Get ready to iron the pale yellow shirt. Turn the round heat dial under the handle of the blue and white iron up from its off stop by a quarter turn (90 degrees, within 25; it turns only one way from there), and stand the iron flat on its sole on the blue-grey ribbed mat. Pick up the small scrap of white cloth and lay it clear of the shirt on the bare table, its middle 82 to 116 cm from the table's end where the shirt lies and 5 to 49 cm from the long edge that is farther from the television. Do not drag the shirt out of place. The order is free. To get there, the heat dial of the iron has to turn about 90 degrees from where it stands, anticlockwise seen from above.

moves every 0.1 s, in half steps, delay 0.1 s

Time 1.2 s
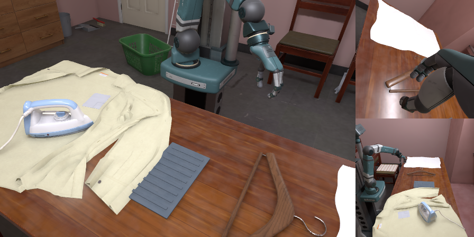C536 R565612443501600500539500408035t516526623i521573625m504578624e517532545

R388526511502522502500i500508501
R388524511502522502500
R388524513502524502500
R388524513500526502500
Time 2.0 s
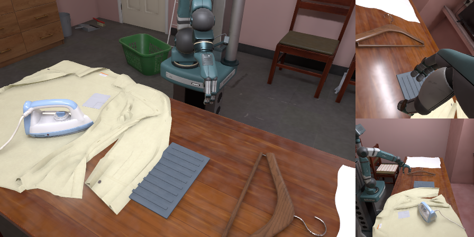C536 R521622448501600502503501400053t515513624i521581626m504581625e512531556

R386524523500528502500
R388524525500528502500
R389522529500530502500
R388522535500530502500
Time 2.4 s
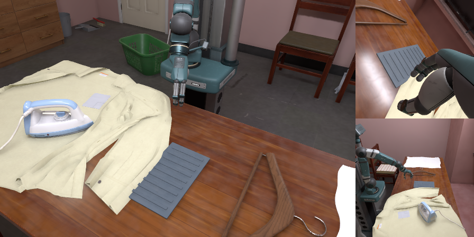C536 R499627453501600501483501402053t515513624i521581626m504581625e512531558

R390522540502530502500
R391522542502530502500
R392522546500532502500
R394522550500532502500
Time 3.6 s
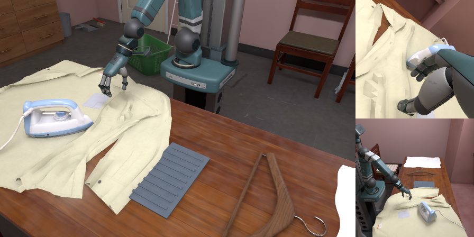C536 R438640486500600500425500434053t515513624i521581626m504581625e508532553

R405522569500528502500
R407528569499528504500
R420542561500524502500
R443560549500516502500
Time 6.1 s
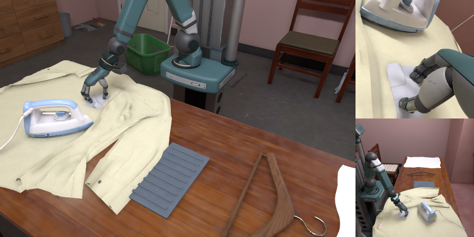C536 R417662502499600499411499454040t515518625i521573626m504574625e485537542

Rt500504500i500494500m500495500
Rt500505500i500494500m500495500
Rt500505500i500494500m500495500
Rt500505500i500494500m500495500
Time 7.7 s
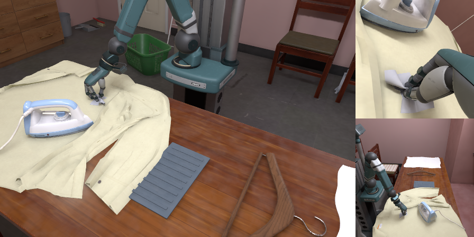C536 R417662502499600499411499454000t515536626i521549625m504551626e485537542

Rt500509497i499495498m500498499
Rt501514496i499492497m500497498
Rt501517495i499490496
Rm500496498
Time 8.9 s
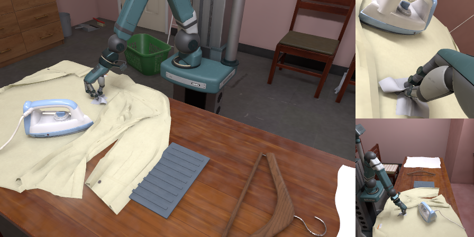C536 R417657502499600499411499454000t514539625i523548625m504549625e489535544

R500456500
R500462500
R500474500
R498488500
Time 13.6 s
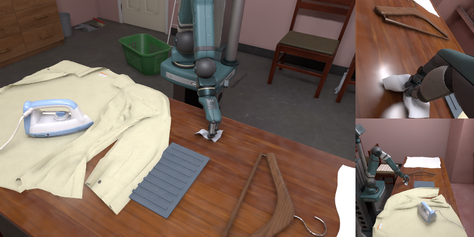C536 R534662447500600499516498401004t514536624i521555627m504557625e517537526

Rt501484500m500515500
Rt500492499i500507499m500509500
Rt500498500
hold
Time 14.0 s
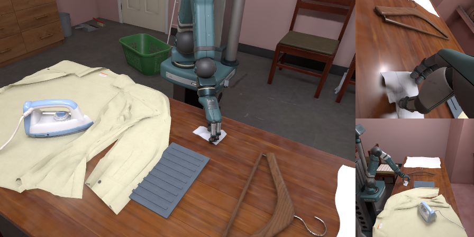C536 R534662447500600499516498401045t515516624i521577625m504576625e517537526

hold
Rt500501500
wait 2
R500488500
R498476500t500495500i500505501m500505500
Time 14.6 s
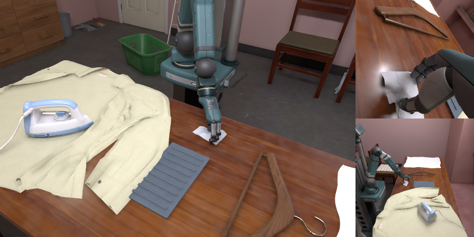C536 R534661447500600499516499401046t515516625i521578625m504577625e517537526

R490458498500500502500
R479444494501498504500i500504500
R465428492503498509500
R450418493504500511500
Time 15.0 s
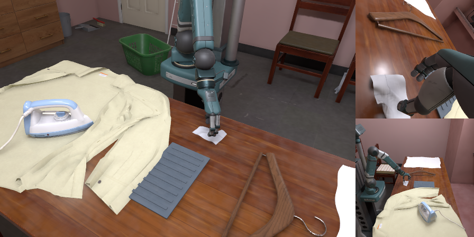C536 R529649446497600499517500401055t515512625i521582625m504582625e514534536

R432422494504502511500
R417434498502502513500
R405452500502504514500
R394466502502504514500
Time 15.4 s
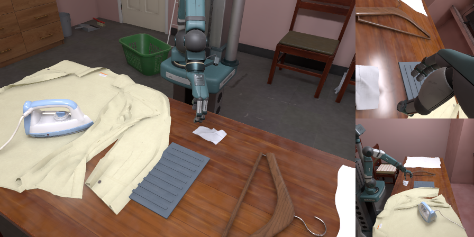C536 R513635446488599501515503401056t515511625i521582625m504582625e512532546

R390474503503504517500
R388478503503504517500
R388478505503506515500
R388478505503506515500
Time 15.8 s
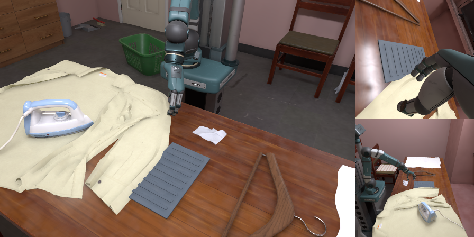C536 R491630446478597504511506401056t515511625i521582625m504582625e510532547

R388476505503504515500
R388478505505504515500
R386478504505502515500
R386478504505502515500
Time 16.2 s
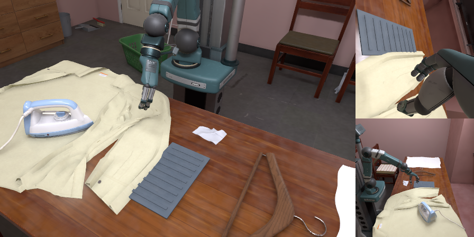C536 R468625446468594507508510401056t515511625i521582625m504582625e507532545

R388478505505502515500
R387478507508500514500
R388478505508500514500
R388478505508498514500
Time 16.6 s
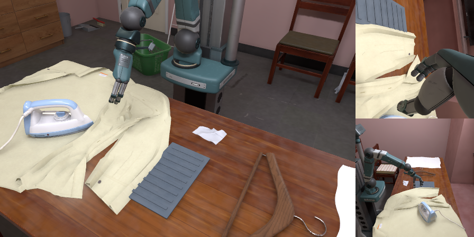C536 R445619447459591512506516401056t515511625i521582625m504582625e502533540

R389478507508498514500
R389480507508498512500
R389484507508496512500
R389490509510496512500
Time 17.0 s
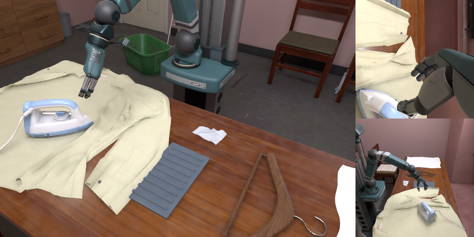C536 R422615447451586517506523403056t515511625i521582625m504582625e494536533

R394508514508496512500
R400528515508496512500
R412540517508496510500
R428544518507496507500
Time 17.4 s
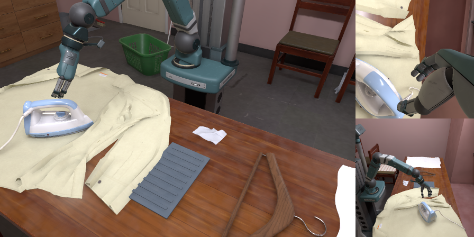C536 R401619450445581521508530405056t515511625i521582625m504582625e484542527

R449536513503498507500
R468524511501498504500
R485510505
hold
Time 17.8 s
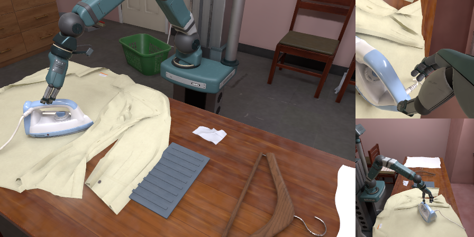C536 R393625452442579522508532406056t515511625i521582625m504582625e479544525

R500500502500500500500
hold
R498502500
R496510501
R491522505500502500500
R485536505
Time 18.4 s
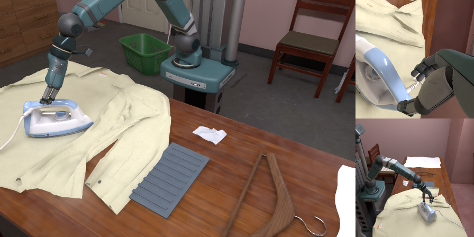C536 R392626452442579522508532406056t515511625i521582625m504582625e478545524

R481546507500504500500
R480552509500504500500
R480550509500504500500
R483540507
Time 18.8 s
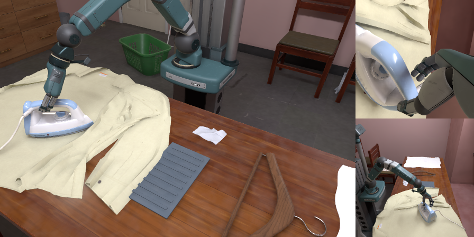C536 R388636454443579524505532405056t515511625i521582625m504582625e473549522

R487528506500502500500
R493514503
hold
R502500500
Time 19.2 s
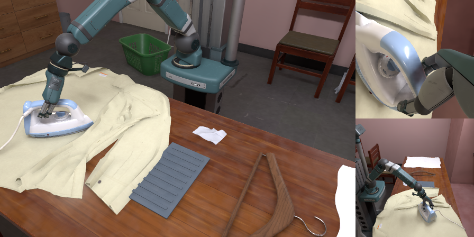C536 R386641455443579524504532405056t515511625i521582625m504582625e471550521

Rt500506500i500495500m500495500
R500500500
Ri500495500m500495500
Rt500504500i500495500m500495500
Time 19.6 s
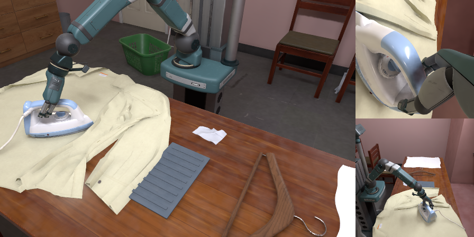C536 R386641455443579524504532405047t515516625i521578625m504578625e472550521

Rt500504500i500495500m500495500
Rt500504500i500495500m500495500
Rt500504500i500495500m500495500
Rt500504500i500495500m500495500
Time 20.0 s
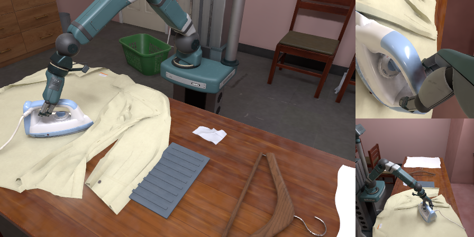C536 R386641455443579524504532405037t515520625i521573625m504573625e472550521

Rt500505500i500495500m500495500
Rt500505500i500495500m500495500
Rt500505500i500495500m500495500
Rt500505500i500495500m500495500
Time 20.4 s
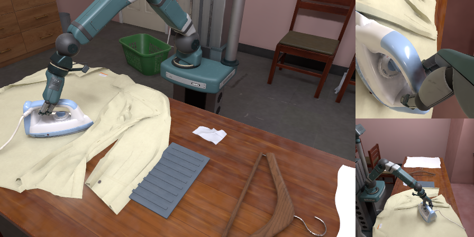C536 R386641455443579524504532405026t515525625i521567625m504567625e472550521

Rt500505500i500495500m500495500
Rt500505500i500495500m500494500
Rt500505500i500495500m500494500
Rt500505500i500495500
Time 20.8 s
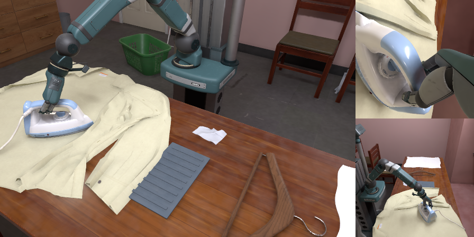C536 R386642455443579524504532405015t516531625i521561625m504561626e472550521

Rt500501500i500498500m500498499
Rt501511496i500494497m500495497
Rt502521492i499488495m500492496
Rt502524490i499487494m501491496
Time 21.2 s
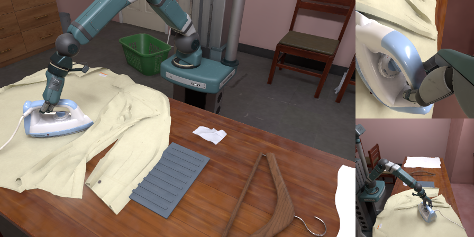C536 R386642455443579525504532405004t516537623i521555624m504558625e471550521

Ri499488495m501491496
Ri499488495
Rt501513495i499487495
hold
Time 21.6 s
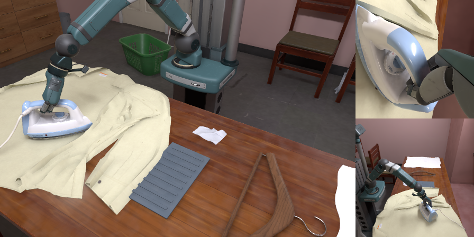C536 R386642455443579525504532406000t516543621i520553623m505553623e471550521

Rt501513495
Rt501512495i500489496m500496499
Rt501511496i500491496m500497499
Rt500510497i500492497m500498500
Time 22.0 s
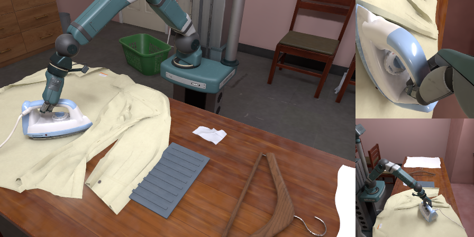C536 R386642455443579525504532406000t516543621i521553623m505553623e471550521

Rt500508497
R505492497t500507498i499494498
R505482497t500506498i499495498m499498499
R505470497t500505498
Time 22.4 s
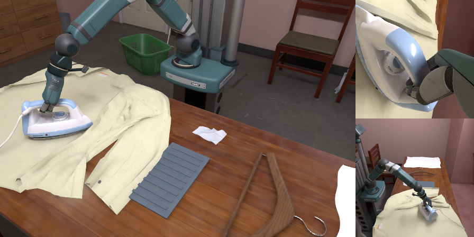C536 R386641455443579525504532406000t516542622i521553623m505554624e472550521

R505456497t500505498
R507438495i500495498m500498499
R507422495498500500500
R514414492498498500500t500506498
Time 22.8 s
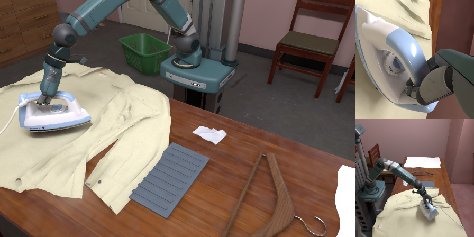C536 R386630455443579524504532405000t516541622i521553623m504554624e474547523

R529420483498496500500i499494498
R548436472498492500500t500507498
R566460459498488500500
R580482451500484500500
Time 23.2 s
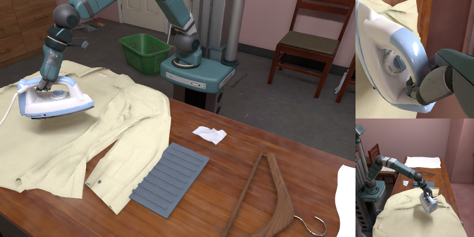C536 R394617450442579521509532406000t516541622i521553623m504554624e481543525

R587492446500482500500
R591496443498482500500t500506498
R593498443498482500500i500495498
R593498443500482498500
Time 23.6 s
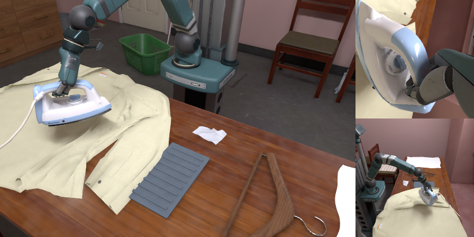C536 R412617439439578513522532408000t516541622i521553623m504554624e487541525

R593496443500480498500
R594496441498480500500
R596498442498480500500
R595498444498482498500
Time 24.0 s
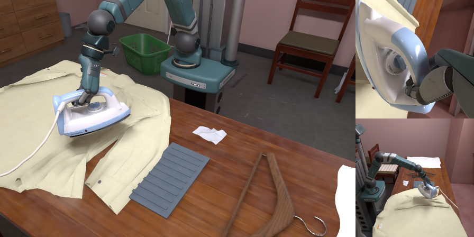C536 R430617427438578504534532412000t516541622i521553623m504554624e492541522

R595498444498482498500
R595496444498480500500
R595496444498480500500
R595496446498482498500
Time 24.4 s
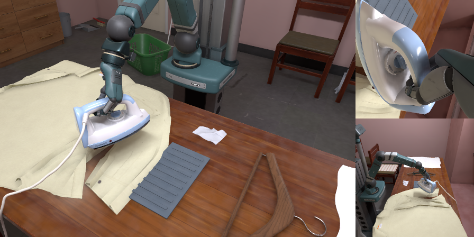C536 R448618416438578496546532417000t516541622i521553623m504554624e497541519

R595496446500482498500
R595496446500482500500
R595498446498482500500
R595496446498482500500
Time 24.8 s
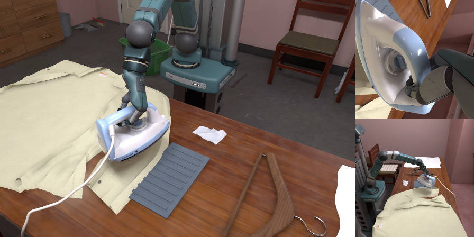C536 R466618404439578488557532424000t516541622i521553623m504554624e501544513

R597496446498482500500
R594500448498482500500
R592510449498484498500
R585520456500486498500
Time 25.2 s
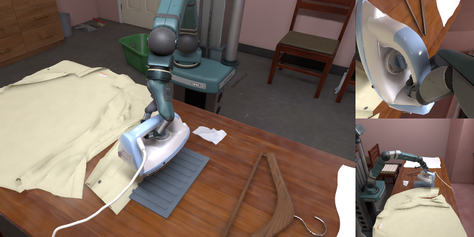C536 R484620393441578480566532432000t516541622i521553623m504554624e505548506

R569532465498488498500
R549536478498492500500
R533528487
R521516494
